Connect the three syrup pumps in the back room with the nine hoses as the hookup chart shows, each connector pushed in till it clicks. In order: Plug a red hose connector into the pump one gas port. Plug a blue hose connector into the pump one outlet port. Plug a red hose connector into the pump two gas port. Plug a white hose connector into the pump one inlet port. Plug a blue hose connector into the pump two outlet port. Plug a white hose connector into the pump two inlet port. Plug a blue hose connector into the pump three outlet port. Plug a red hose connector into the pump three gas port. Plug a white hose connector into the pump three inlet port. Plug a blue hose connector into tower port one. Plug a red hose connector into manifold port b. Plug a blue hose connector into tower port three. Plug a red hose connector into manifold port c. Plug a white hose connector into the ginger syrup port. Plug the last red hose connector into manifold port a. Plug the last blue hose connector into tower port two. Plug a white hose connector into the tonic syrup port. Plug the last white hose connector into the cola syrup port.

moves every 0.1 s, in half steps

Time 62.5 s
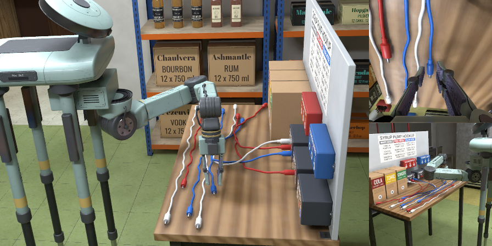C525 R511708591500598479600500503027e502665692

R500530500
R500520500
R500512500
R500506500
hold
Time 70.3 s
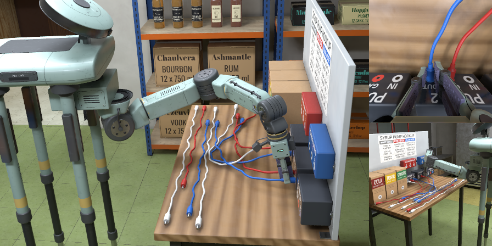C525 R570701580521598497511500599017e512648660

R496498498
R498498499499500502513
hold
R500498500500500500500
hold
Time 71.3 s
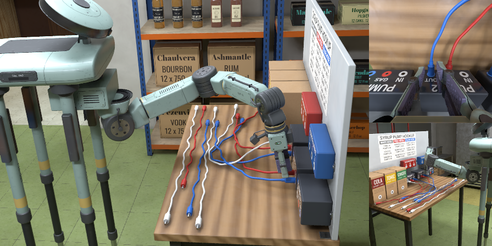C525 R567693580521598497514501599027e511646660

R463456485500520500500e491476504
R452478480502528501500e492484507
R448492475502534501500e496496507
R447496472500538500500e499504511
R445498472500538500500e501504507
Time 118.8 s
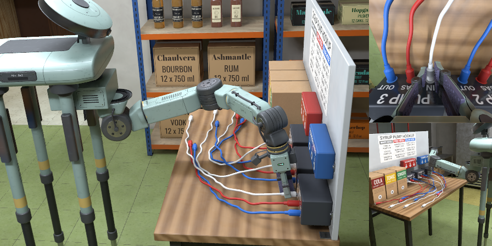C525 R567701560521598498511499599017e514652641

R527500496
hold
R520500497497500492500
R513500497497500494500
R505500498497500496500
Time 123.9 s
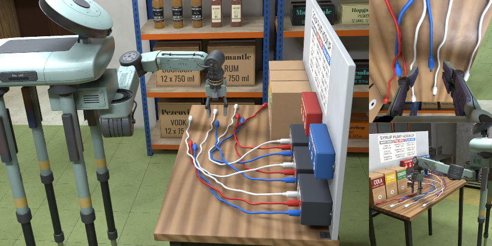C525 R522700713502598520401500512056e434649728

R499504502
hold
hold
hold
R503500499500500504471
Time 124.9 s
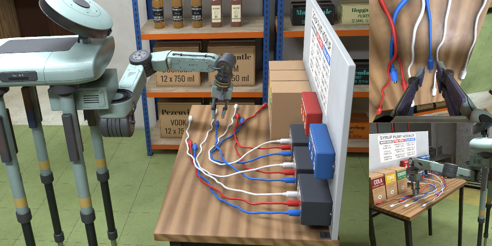C525 R524702713485596522402482511027e445647726

R507508499504500522500
R505512498503500520500
R500524500502500514500
R493532501501500507500
R490534502
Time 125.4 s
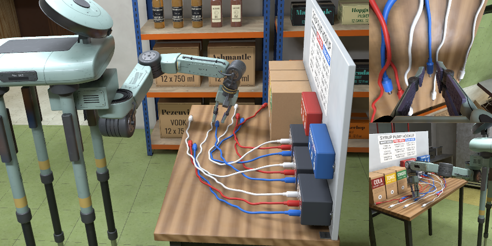C525 R523708713472593524406469510027e454648724

R491530500
R493520501
R496512500
R497506501
R500502500
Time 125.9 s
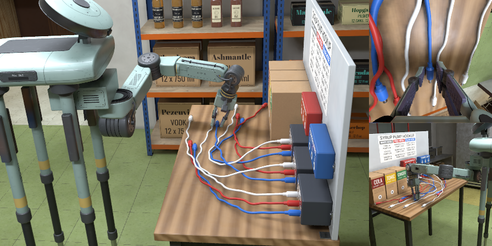C525 R522712713472593524405469511027e453650725

hold
R500500500500500500473
hold
hold
hold
hold
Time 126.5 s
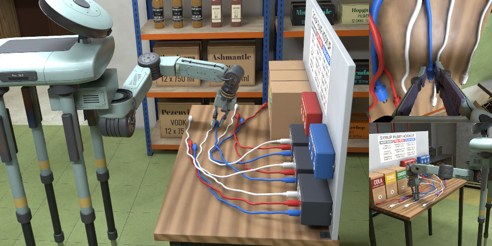C525 R522712713472593524405469511018e453650725

hold
hold
hold
R501488498500502500500
R503470495500504500500e501480494
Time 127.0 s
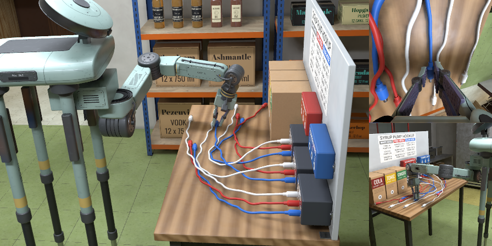C525 R522711713472593524406469511014e453650725

R505442491500508500500e501468489
R506416483500514500500e501458485
R504428479500514500500e500464487
R502466488
hold
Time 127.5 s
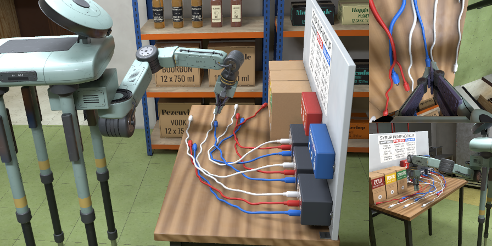C525 R523696709475593527407469520000e453642722

hold
R499502502499500497540
R496504503497498492540
R494508508497494485540
R492512512498492478540
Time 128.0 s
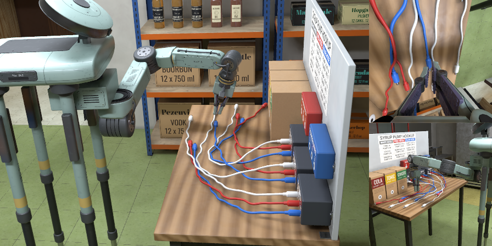C525 R523697710480595525405475518011e449643724

R489516512496492473540
R487516511496492473537
R490512511496492478500
R494510508498494483500
R497506505499496488500
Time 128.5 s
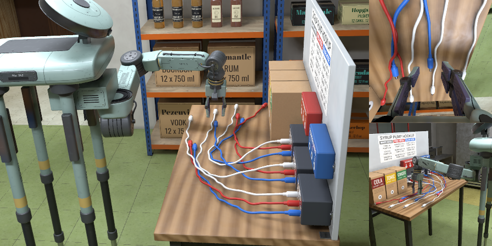C525 R520700713499598521401497511055e435648728

R498504504498498495500
R499502502499500497500e491498500
hold
R498500499500500500500
hold
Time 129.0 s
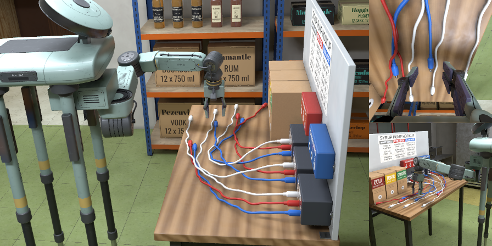C525 R520701714502598521401500511056e433649728

R500500500
hold
R500502500500500500469
R500510500
R500520500500498500500
R500528500
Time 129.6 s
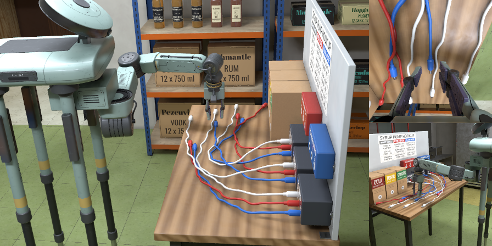C525 R520704714502598521400500510037e433650729

R499534497500498500500
R499532497
R500524500
R500516500
R500510500500498500500
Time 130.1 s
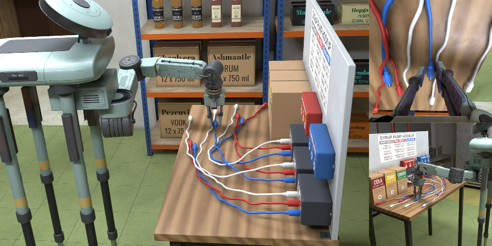C525 R520710713502598521400500509025e433653730

R510506498e510496498
R519502498e517494498
R523502499
R519504498
R510508498
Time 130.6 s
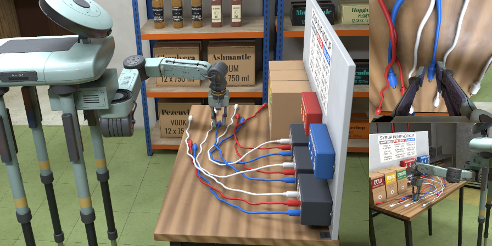C525 R524712713501598521400500508025e437653729

R500510500
hold
hold
hold
R500500500500500500475
hold
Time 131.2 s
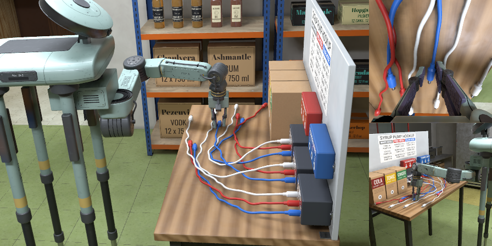C525 R524713713502598521400500508024e437654729

hold
hold
hold
hold
hold
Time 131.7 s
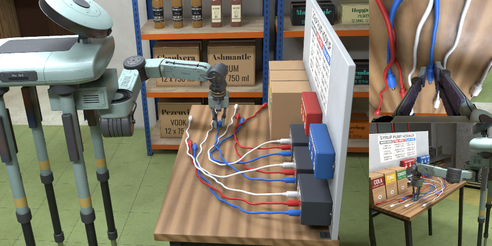C525 R524713713502598521400500508017e437654729

hold
R501486498500502500500
R502468496500506500500
R504438493500512500500e499470493
R505416487500516500500e502456488
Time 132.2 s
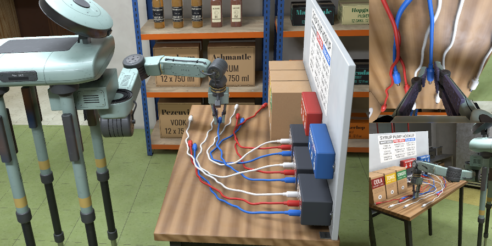C525 R524706712503598521401500513017e437651729

R504404471500520500500
R506406454500526500500
R506420431500530500500
R504440414499532502500e526470484
R501456402500534500500e529470483
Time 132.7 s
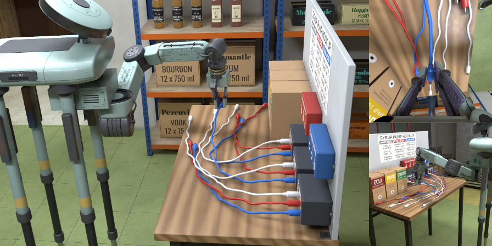C525 R525683697508598520407500537017e441641725

R500466396500536500500e535478484
R500468396500536500500e540480483
R501470394499534502500e547480479
R501470394499534502500e551480475
R501470394497534501500e552482473
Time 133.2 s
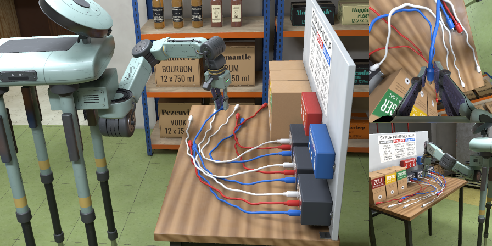C525 R525674669514598517424499565017e453634719

R501470394498534499500e552480469
R500470396500534500500e555478463
R501468394500536500500e558476458
R502470395498534499500e561482455
R501470394498534499500e578504453
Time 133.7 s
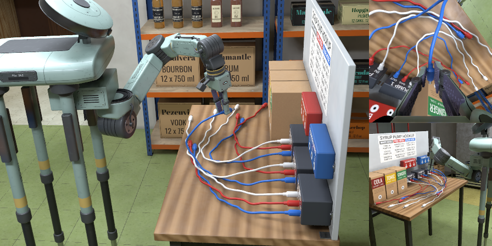C525 R525665640519598511449500586017e468628708

R500470396498534499500e579506447
R501470394499536502500e566490437
R502468393500536500500
R508472394498534499500
R519478397498532499500e570510421
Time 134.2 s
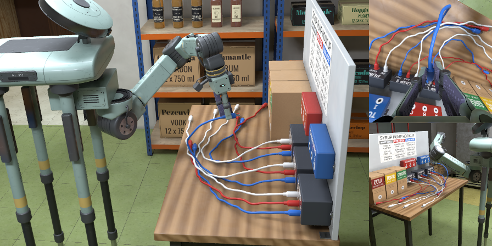C525 R525657611521598505480499598017e486626690

R541492404498528499500e571522420
R559506411498524499500
R576516427498518499500
R588522440499514497500
R594528445499512497500e534520439
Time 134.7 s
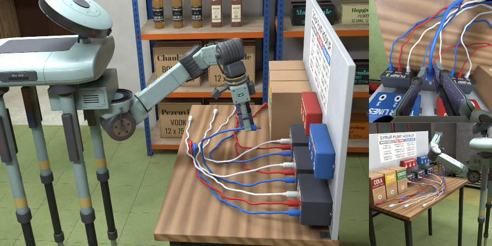C525 R539658590520598501499500600017e502631669

R594530445499510497500e530518434
R592528449499510497500e526518432
R589524454499510497500
R579518464497506496500
R563512479
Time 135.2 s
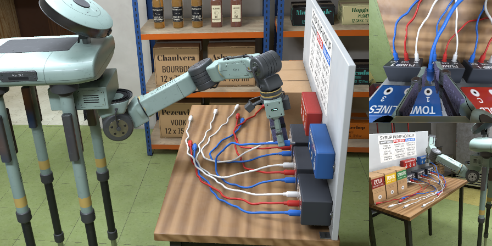C525 R565665575520598498510500600017e509636649

R545504492499502497500
R528502499
R515502501
hold
hold
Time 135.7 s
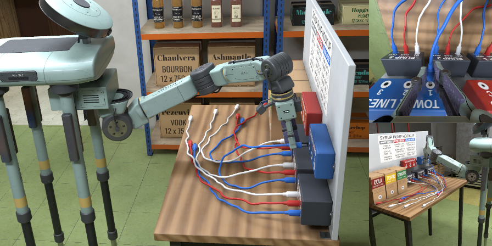C525 R572666574521598498511500599017e510638644

hold
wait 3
R502500501
R506500501
R512502499500498500500
R510502498
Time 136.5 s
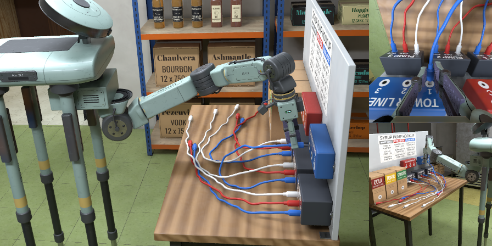C525 R573666574521598498510500599017e510638643

R508500497
R509498500
R509500500
hold
hold
hold
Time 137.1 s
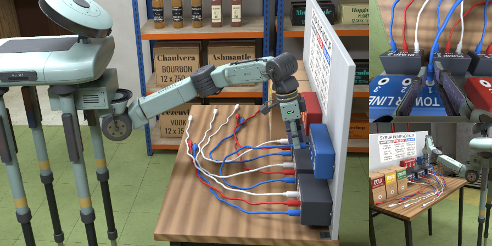C525 R575666573521598498510500599017e510638641

R509498500
R516498499499500497500
R521500499500500496500
R521500499499500493500
R523500499498500490500
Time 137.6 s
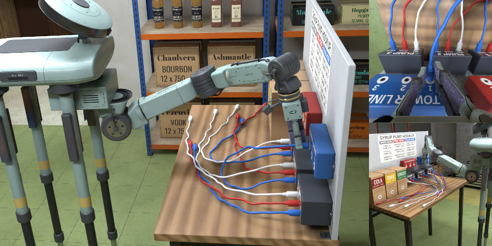C525 R577666573521598498511500599017e510639639

R526500498
R523500499499498493500
R522500498
hold
R521500499
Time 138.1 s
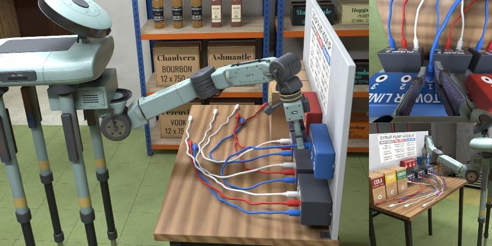C525 R578666573522598498511499599017e510639638

R513500500e498494512
R504500500498500495500e497492514
R499498502498500499500e497494510
R496498503
R496498503500498500500
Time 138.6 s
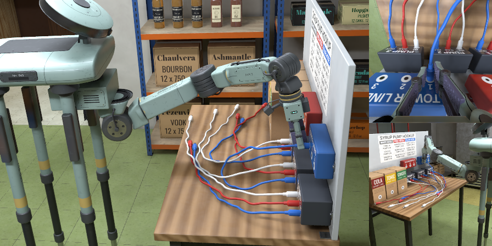C525 R578667573522597497511500599017e510638640

hold
hold
R497498501
R500498500501500503513
hold
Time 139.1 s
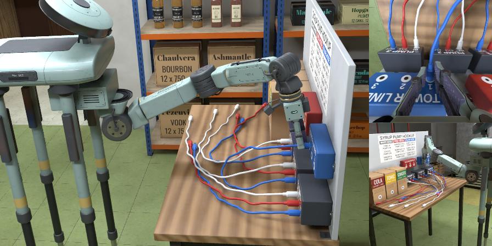C525 R578666573521598498511500599020e510638639

hold
hold
R500498500
R497486501
R493472501
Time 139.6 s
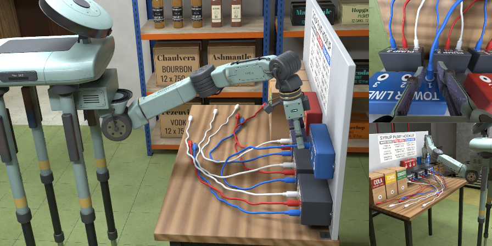C525 R578665573521598498510500599030e510638639

R488454505500498500500
R483444516500496500500
R475454539500492500500
R473480565500488500500e489482573
R471496586500484500500e485486598
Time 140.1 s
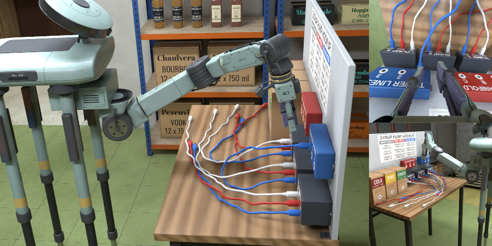C525 R572655581522598499505500600030e507632646

R467502598499480502500e482494605
R465504603499478502500e475498604
R465504603499480502500e469498599
R465504601499480502500e466500593
R465504603499478502500e461502588
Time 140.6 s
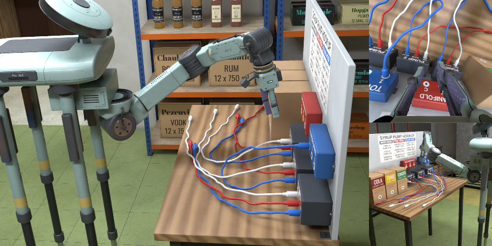C525 R563655608522597502486501599030e500631674

R465504603499480502500e457502583
R465504601501480503500
R465504601501480503500
R465506603499478502500e446508573
R464506605499478502500e442508569
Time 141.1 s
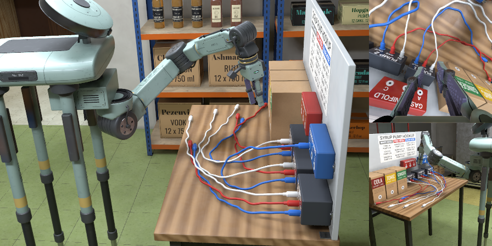C525 R553656639522597506465502594030e487632695

R464504605499478502500e440510564
R469506603499480502500e444514556
R476510603499480502510e446516553
R482518605502480501500e446518548
R489522605502482501500e452520540
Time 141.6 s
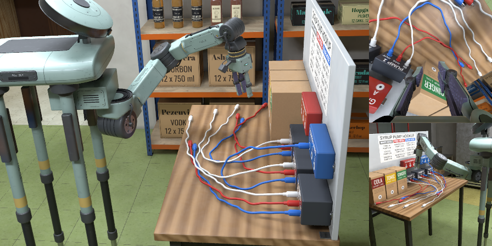C525 R546659667520598509448503586039e471637711

R499528603499482502500e457524536
R505532599500482500500
R510536598500484500500
R515538598500484500500
R517538599500484500500e482524518
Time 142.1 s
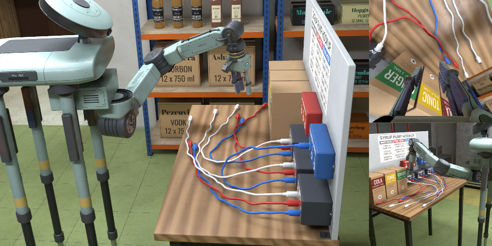C525 R549669695518598511435503576040e462645720

R517538597502484501500e482516513
R516538596503484499500e485518512
R516540596501484498500e487520511
R517540599501484498500
R519540598501484498500
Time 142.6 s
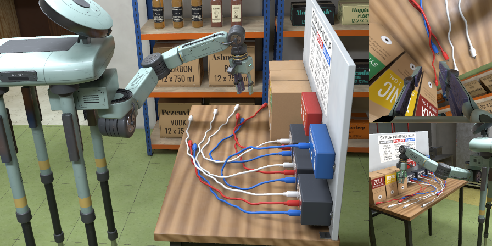C525 R553679721516598513425503566040e459650723

R521542594501486498500
R526546590501486498500e516520499
R536556579501488498500e528520494
R543560565503490499500
R546560542503494499500
